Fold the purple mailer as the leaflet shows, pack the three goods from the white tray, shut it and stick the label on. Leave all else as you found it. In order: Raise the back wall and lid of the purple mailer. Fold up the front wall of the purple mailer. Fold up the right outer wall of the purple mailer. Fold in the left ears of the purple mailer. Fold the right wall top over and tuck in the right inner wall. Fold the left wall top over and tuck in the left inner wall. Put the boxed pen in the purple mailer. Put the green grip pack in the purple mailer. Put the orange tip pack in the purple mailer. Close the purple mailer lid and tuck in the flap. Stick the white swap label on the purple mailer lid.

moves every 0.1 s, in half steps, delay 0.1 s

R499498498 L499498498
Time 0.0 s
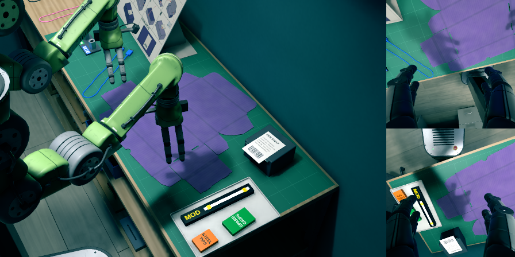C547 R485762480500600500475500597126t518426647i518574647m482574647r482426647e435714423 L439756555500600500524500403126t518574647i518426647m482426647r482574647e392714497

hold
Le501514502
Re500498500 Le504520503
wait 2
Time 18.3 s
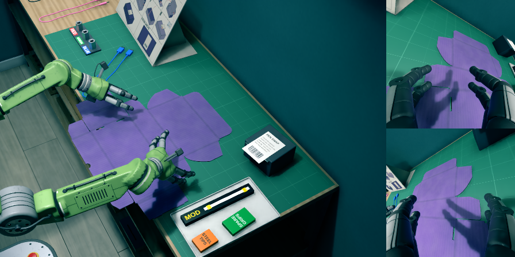C547 R492790489534551579549562439126t518426647i518574647m482578645r482426647e399756416 L444795551583556507536456418066t518540647i518458647m482457646r482542647e329761500

R584482494572518542500m500497501 L477504409513568467500t500498500i500505499m500504500r500496499
R582486491567518545500 L472504407513566467500t500490498i500518497m500515498r500484497
R576494491557516543500 L467504409511564468500t500498500i500503500m500503500r500497500
R572500491546512540500 L460504410509562469500t500503501i500496501m500497501r500504501
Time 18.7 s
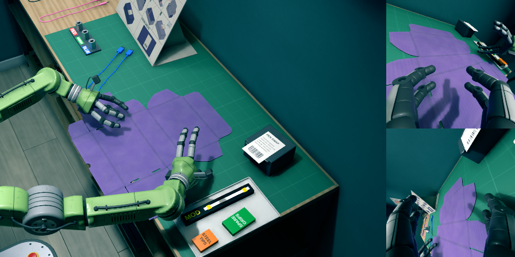C547 R507786489533522592524592469126t518426647i518574647m482574647r482426647e412755416 L440796533588541476493461408054t518535646i518466646m482465646r482534646e327765498

R561502492534510532500 L456504415508558471500t500505501
R548500494522508522500 L456504419509554473500r500504500
R525502497512506512500 L455506426508550476500m500499500
L452508430507546479500
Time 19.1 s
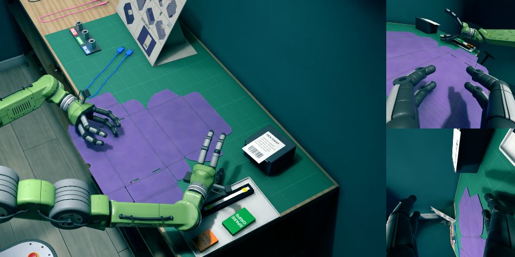C547 R521787487536505593499600495126t518426647i518574647m482574647r482426647e429749418 L431796513577526442447475419059t518538647i518462647m482462647r482538647e326767498

R497500499 L457508439506542481500
L462508445506536481500
L470508457505530484500
R498498501 L474506466504524489500
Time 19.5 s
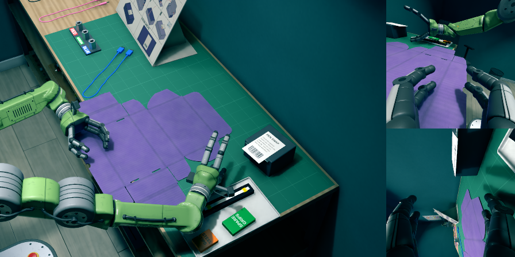C547 R521787487537505593498600496126t518426647i518574647m482574647r482426647e429749418 L422798501562520425425487435060t518538647i518462647m482462647r482538647e327768499

L484504481502514495500
hold
L497500499500502500500
hold
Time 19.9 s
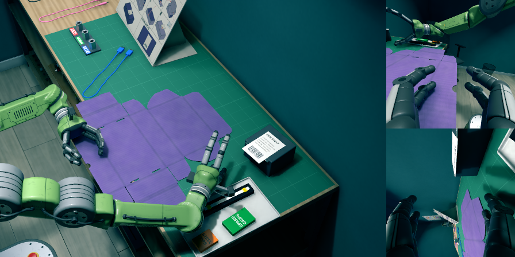C547 R521787487537505593498600495126t518426647i518574647m482574647r482426647e429749418 L420799497557519420420491441060t518538647i518462647m482462647r482538647e327768499

L497500499
L500510500
L500522500
L501526502
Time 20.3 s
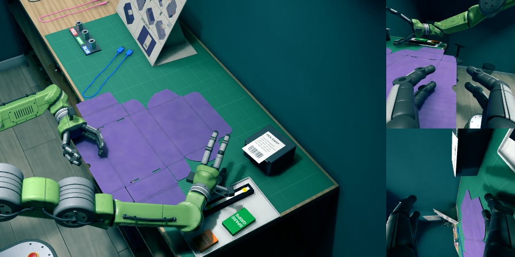C547 R521787487537505593498600495126t518426647i518574647m482574647r482426647e429749418 L420800497556519420420491441060t518538647i518462647m482462647r482538647e328768499

L500524500
L500522500
R496498504 L500516500
R487500524 L498510501m500498500
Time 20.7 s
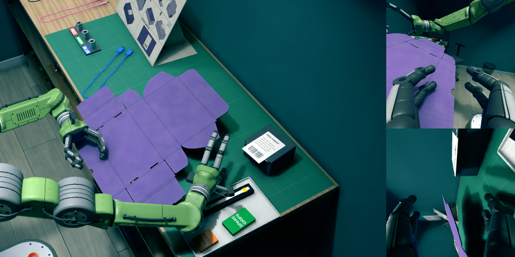C547 R521787487537505593498600495126t518426647i518574647m482574647r482426647e429749418 L420804498556519420419492441060t518538647i518462647m482463647r482538647e329769500

R476500547500498500500
R467502561 L497500499
R469500560
R471502554500498500500 Lm500497500
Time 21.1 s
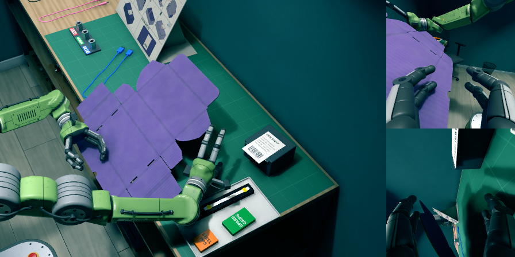C547 R517787497536505593498600495126t518426647i518574647m482574647r482426647e425751422 L420805498556519420420491441060t518538647i518462647m482464647r482538647e329769500

R476498545 L500498500m500496500
R483500533 L500490500m500496499
R488500521 L500478500
R494498510 L500466500m500495500
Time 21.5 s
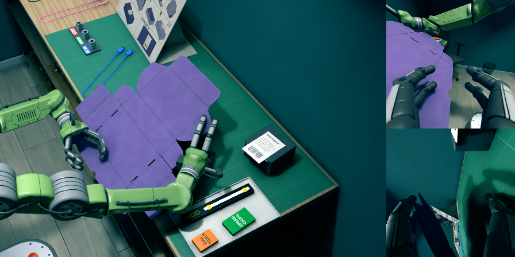C547 R513788505536505593498600495126t518426647i518574647m482574647r482426647e423752425 L420804498556519420420491441060t518538647i518462647m482464646r482538647e329769500

L503464501500498500500m500496500
L521470507500484500500m500499500
R497496499 L543482515500470500500m500502500
L556494519500462500500
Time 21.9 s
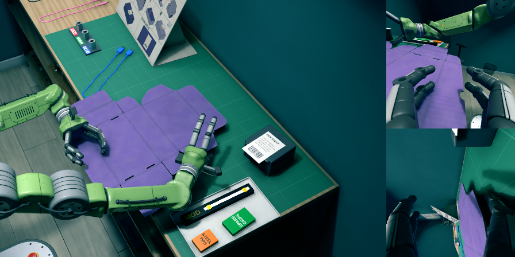C547 R512788506536505593498600495126t518426647i518574647m482574646r482426647e423752425 L423799498560520422422491438060t518538647i518462647m482459646r482538647e327768499

L559504520503458501500
L556516519503458501500
L551524517503460501500
L530526512500472500500
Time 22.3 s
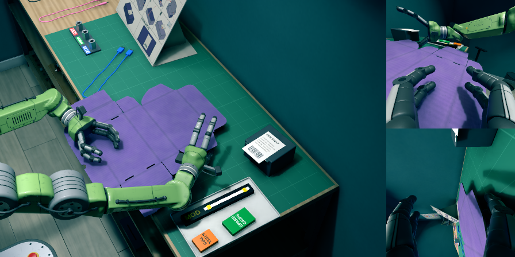C547 R512787506536505593498600495126t518426647i518574647m482574646r482426647e423752425 L436800503580521443444491418060t518538647i518462647m482462646r482538647e324769496

L509524505m500498501
L500524500m500494502
L497526499m500492502
Rm500498501 L496524497m500489502
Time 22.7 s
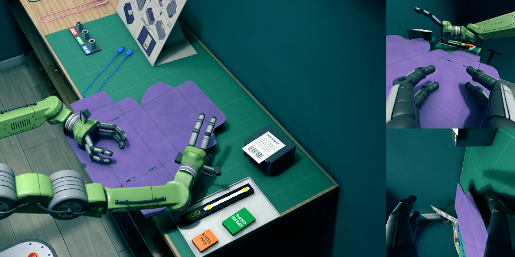C547 R512787506536505593498600496126t518426647i518574647m482576646r482426647e423752426 L440802505585520451452493413060t518538647i518462647m482470645r482538647e324770495

Rm500497502 Lm500487502
Lm500485502
Rm500496502 Lm500483502
Rm500495502 Lm500482502
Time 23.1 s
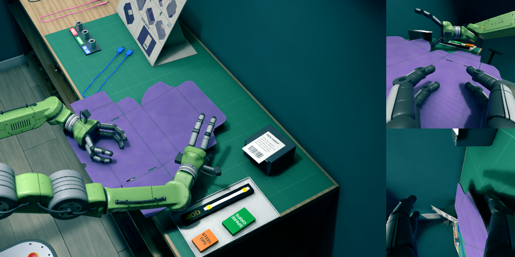C547 R512787506536505593499600496126t518426647i518574647m482577646r482426647e423752426 L440802505585519451452493413060t518538647i518462647m482470645r482538647e324770495

R496498506m500495502 Lm500480502
R485500514500496500500m500495502 Lm500479502
R476488519498492501500m500495502 Lm500478502
R478464515499490503500 Lm500477501
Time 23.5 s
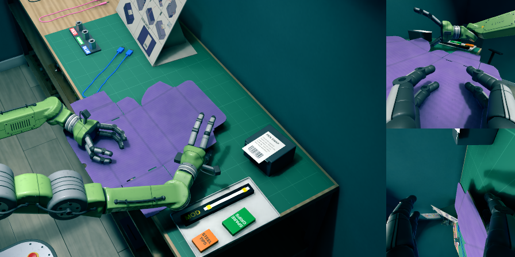C547 R510787507534504594499600496126t518426647i518574647m482574647r482426647e422752426 L439802505585519451452494413060t518538647i518462647m482468646r482538647e324770495

R482442509499486503500 Lm500476501
R483434502498480501500 Lm500474501
R480434496496474502500 Lm500474501
R477436494499470503500
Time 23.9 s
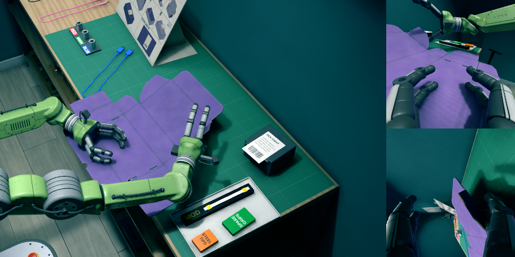C547 R506777508526506597499600494126t518426647i518574647m482575647r482426647e421751425 L439802505585519451452494413060t518538647i518462647m482466646r482538647e324770495

R471438492499466503500 Lm500474500
R468438489496464502500
R462440485494464501500m500494502 Lm500475499
R451446482494464501500
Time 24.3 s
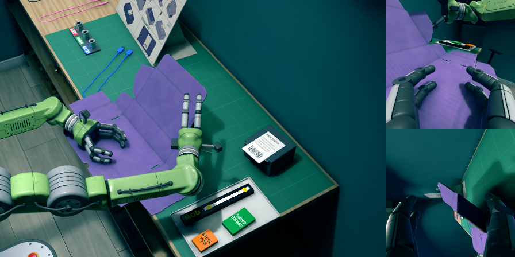C547 R499763506501508600501600492126t518426647i518574647m482576646r482426647e426743423 L439801505585519451452494413060t518538647i518462647m482463647r482538647e324770495

R443460479494466501500m500492502
R438472477494468501500
R437488480492474502500m500492503
R436504483492482502500m500493503
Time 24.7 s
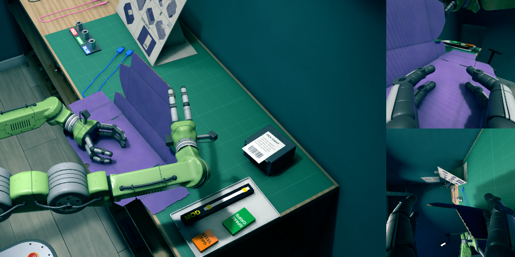C547 R489756501481513597504599488126t518426647i518574647m482575646r482426647e426740422 L439801505585519451451494413060t518538647i518462647m482461647r482538647e324770495

R437524486491488500500
R443546493491494500500
R453560499491496500500
R464568504491498500500m500502500
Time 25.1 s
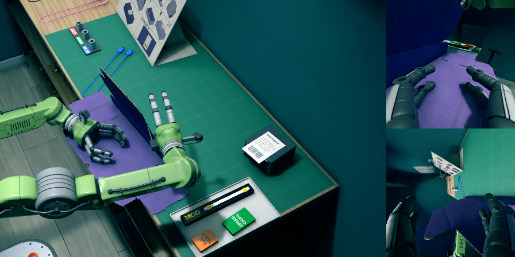C547 R475761497473520594506598481126t518426647i518574647m482567649r482426647e417745420 L439801504585519451451494413060t518538647i518462647m482461647r482538647e324770495

R475566508490498498500m500505499 Lm500478499
R483562511490500498500m500506498
R490552512490500498500m500507497
R493542512490500498500m500508497 Lm500479500
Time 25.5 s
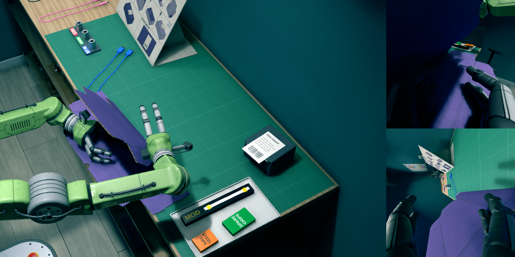C547 R470774498473526593508596475126t518426647i518574647m482568649r482426647e414748420 L439801504585519451451494413060t518538647i518462647m482461647r482538647e324770495

R496530511493500499500m500509497
Rm500509496
R499510503m500511495
Rm500513494 Lm500480499
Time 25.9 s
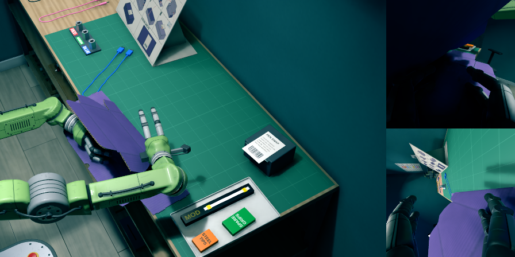C547 R469778499473530591509595471126t518426647i518574647m482567649r482426647e413749421 L439801504585519451451494413060t518538647i518462647m482461647r482538647e324770495

R506502499501502502500m500515494
R524490490509502505500m500516494
R539474489513500505500m500517493
R544462498513500505500 Lm500481500
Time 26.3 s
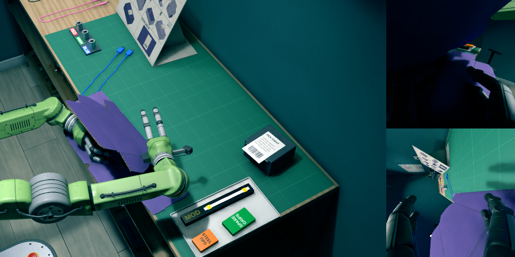C547 R472776498473526593507597475126t518426647i518574647m482575646r482426647e415748421 L439801504585519451451494413060t518538647i518462647m482461647r482538647e324770495

R550458515511502504500
R562464530509508505500m500504498
R567476536508514503500m500501500
R560496531508520503500m500498501
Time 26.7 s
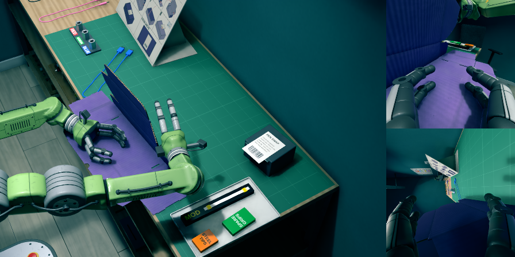C547 R483768502475518595504598483126t518426647i518574647m482584642r482426647e424743422 L439801504585519451451494413060t518538647i518462647m482461647r482538647e324770495

R546510520510522502500m500495502
R532518511510524502500m500493503
R529524495507524501500m500494503 Lm500481500
R532532471504520500500m500495502
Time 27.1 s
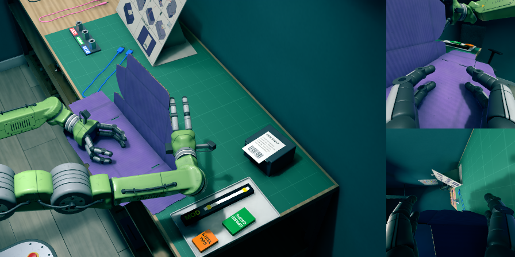C547 R491770505489511599501599489126t518426647i518574647m482578645r482426647e428743424 L439801505585519451451494413060t518538647i518462647m482462647r482538647e324770495

R536540451502516499500
R533548444500514500500
R524554444498512501500
R515558444500512500500
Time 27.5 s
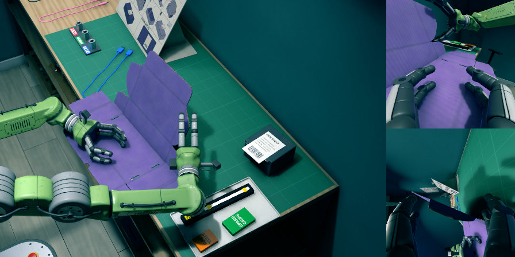C547 R499779494500510600500600490126t518426647i518574647m482570648r482426647e428747419 L439801505585519451451494413060t518538647i518462647m482461647r482538647e324770495

R505554455498510501500m500505499
R502530477
Lm500482499
Rm500499500
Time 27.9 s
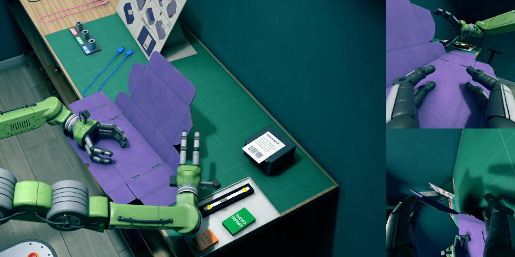C547 R499786487505510599499599490126t518426647i518574647m482575647r482426647e427749416 L439801505585519451451494413060t518538647i518462647m482461647r482538647e324770495

R502502504500500500500
Lm500482500
hold
R501502502494498501500
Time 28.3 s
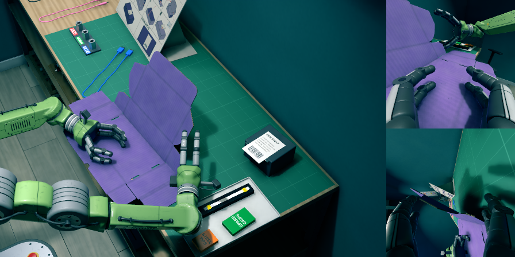C547 R500786487505510599499599490126t518426647i518574647m482574647r482426647e427749416 L440801505585519451451494413060t518538647i518462647m482461646r482538647e324770495

R504502498480496501500
R506504495469494500500 L497516499m500483500
R509504491464492500500 L497498499
R505508491471494501500 L497486499
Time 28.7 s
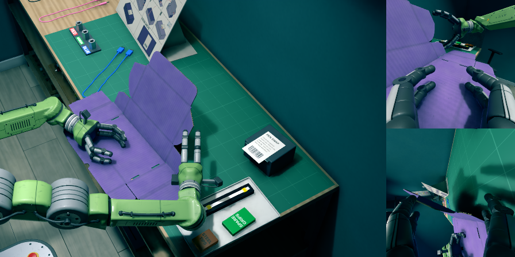C547 R500787486502524597500597476126t518426647i518574647m482574647r482426647e427747416 L439801504585520451451494413060t518538647i518462647m482460646r482538647e324770495

R493512490485496501500 L498488501
R480516487 Lm500503500
R474506484 Lm500513500
R474500484 Lm500515500
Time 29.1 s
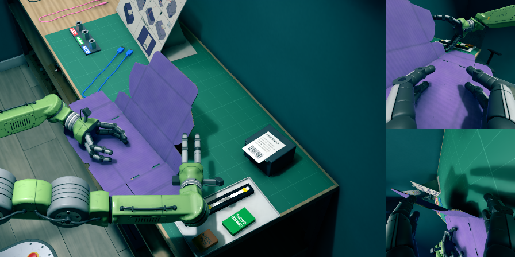C547 R499790484499534594500594466126t518426647i518572647m482573647r482426647e425747415 L439800505585521451452491413060t518538647i518462647m482451647r482538647e323769495

R475500486500500500500i500502499
R481500489 Lm500505500
R485500492i500502499
R494494496m500502499 L498508501
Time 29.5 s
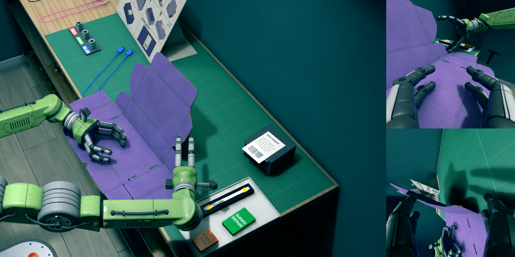C547 R495790481500534594500594466126t518426647i518573647m482573647r482426647e421749414 L439800504585521451452491413060t518538647i518462647m482461647r482538647e323769495

R507482505i500503499 L498526501
R514476511i500502500 L498532501
R509482509i500500501 L496526497
Ri500499500m500499500
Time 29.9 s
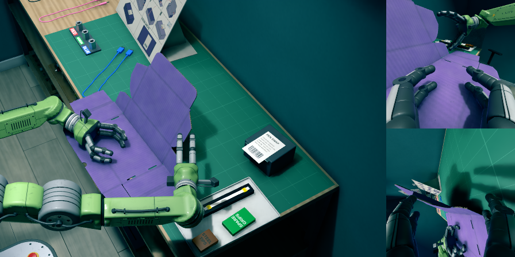C547 R496786482499534594500594466126t518426647i518576646m482575646r482426647e422747414 L440801505585519451452493413060t518538647i518462647m482465646r482538647e324770495

hold
Ri500499500 L496524496m500496501
hold
Lm500495502
R504502503 Lm500494502
Lm500493502
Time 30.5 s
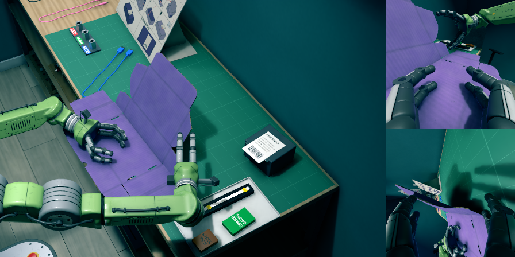C547 R496786482499534594500594466126t518426647i518574647m482573646r482426647e423747415 L440802505585519452452494413060t518538647i518462647m482465646r482538647e324770495

hold
Lm500492501
hold
R502502504 Lm500491501
R504502513512502501500
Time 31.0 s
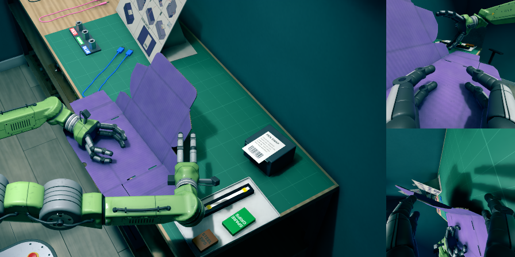C547 R497786483499534594500594466126t518426647i518574647m482573646r482426647e423747415 L440802505585519452452494413060t518538647i518462647m482465646r482538647e324770495

R509502527526504498500 Lm500490501
R512504534533506499500
R510504533533506499500 Lm500490501
R487490515522500500500 Lm500489501
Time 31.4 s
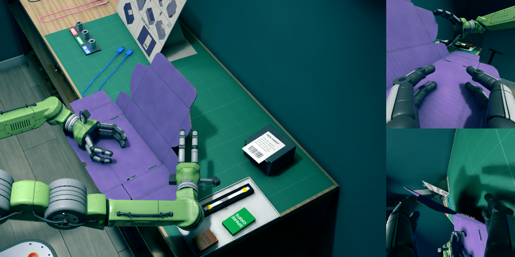C547 R498786488502517599500599483126t518426647i518574647m482573646r482426647e426748416 L440802505585519452452494413060t518538647i518462647m482464646r482538647e324770495

R462474494509492500500
R446464486502488499500 Lm500488502
R445468492500488500500 Lm500487502
R447474501501488502500m500500501 Lm500487501
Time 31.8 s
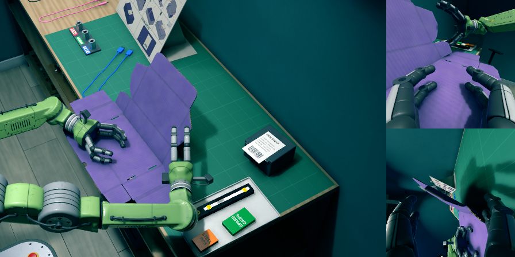C547 R491781487497510599501599490126t518426647i518574647m482574646r482426647e421750415 L440802505585519452452494413060t518538647i518462647m482464646r482538647e324770495

R449478510501488502500 Lm500487501
R453482519501488502500 Lm500487501
R459486520500490500500 L496522497
R499498503500498500500 L498500496m500486501
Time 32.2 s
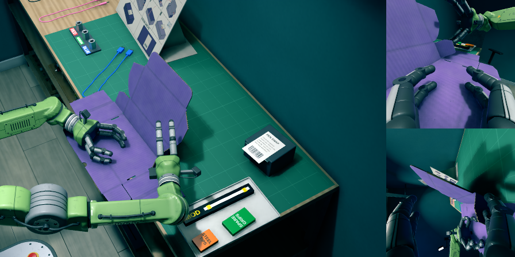C547 R479776490489511599502599489126t518426647i518574647m482576646r482426647e412752415 L439802505585519452452494413060t518538647i518462647m482464647r482538647e324770495

R541512475500504500500t500502500i500498500m500496501r500502500 L499476498495500509500t500502500i500498500m500484501r500502500
R542522450500500496500t500508500i500492500m500491500r500508500 L508466516494494523500t500508500i500493500m500479499r500507500
R508526436498492487500t500512500i500488500m500488500r500512500 L514472533493486539500t500513500i500487500m500488498r500513500
R471528427496486482500t500511500i500489500m500490500r500511500 L512482534494476556500t500516500i500484500m500493499r500516500
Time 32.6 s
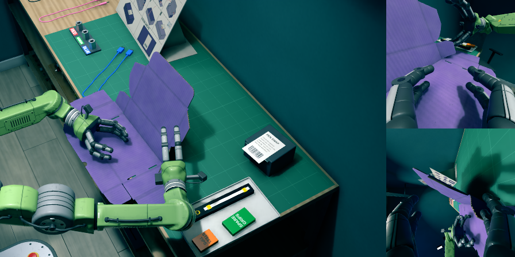C547 R486779484490511599504599489120t518432647i518568647m482568647r482432647e417751414 L441798507584527453455486412069t518543647i518458647m482446647r482542647e323769495

R447526428496484478500t500508500i500489500m500489500r500511500 L506488526498468568500t500513500i500486500r500513500
R428524435494482478500t500505500i500489500m500489500r500511500 L505490520503460574500r500508500
R416522443495482480500t500505500i500489500m500490500r500511500 L507494519507454577500m500501500
R406518450496482487500t500506500i500489500m500490500r500511500 L508498521509450573500m500501500
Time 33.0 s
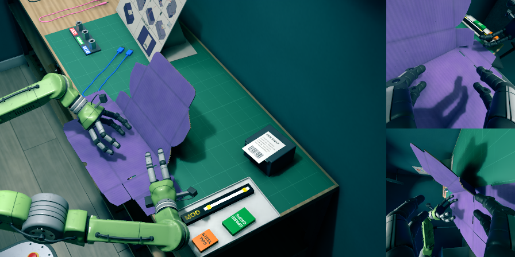C547 R474784469481517597519597487094t518443647i518553647m482554647r482446647e413753409 L442797512571564471487472405100t518558647i518442647m482441647r482557647e327761497

R402516455496482491500t500507500i500489500m500489500r500511500 L508502525511452568500
R396512457498482496500t500508500i500490500m500489500r500511500 L506506526511456559500
R396510462500484500500t500508500i500496500m500496500r500505500 L505508529512458552500
R396512469501486506500t500509500i500496500m500495500r500504500 L503514528509464545500
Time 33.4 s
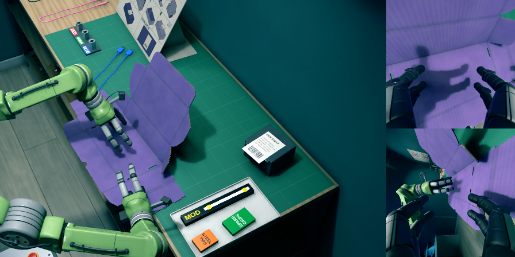C547 R452788459471520594526596487071t518453647i518540647m482541647r482460647e395755406 L443799519537593497533484407101t518558647i518442647m482442646r482558647e346750500

R399516476504486512500t500509500 L503514525508468539500
R407522488505486515500t500505499i500486498m500486498r500514498e457502503 L502516521506474530500
R420528500504488518500t500501500i500499500m500499500r500501500 L501514520504480522500
R433532513504492518500t500501500m500502500 L499518512502488513500
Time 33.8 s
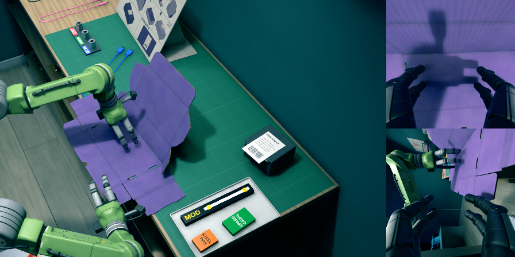C547 R435791456464516592520598491056t518461646i518533646m482533646r482467646e387755406 L443802524516599506551497414101t518558647i518442647m482442646r482558647e357745502

R443534524506494517500 L500522504
R452536533505494515500 L497526499
R460536537504494513500 L496528500
R470536539504496512500 L496530500
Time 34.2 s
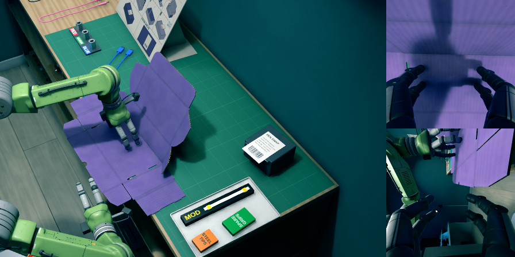C547 R423799462458508590508600495060t518462647i518538647m482538647r482463647e382758408 L444804525512599507555499416101t518558647i518442647m482441646r482558646e361743503

R476534541503498510500 L496530500
R483530537502500508500 Lm500502502
R487524533501500506500
R504514527499508503500
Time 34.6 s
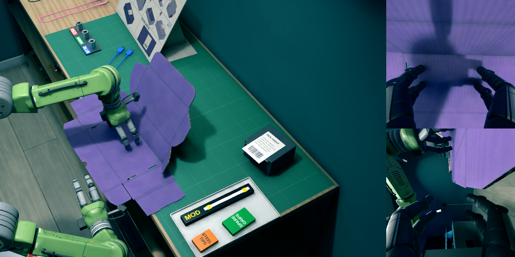C547 R419805469456503590502600497060t518462647i518538647m482538647r482462647e382762409 L444804525512599507555500416101t518558647i518442647m482441646r482558646e362743503

R521504525498516501500 Lr500501501
R530498525500520500500 Lm500503502
R530494525500518500500
R520478517
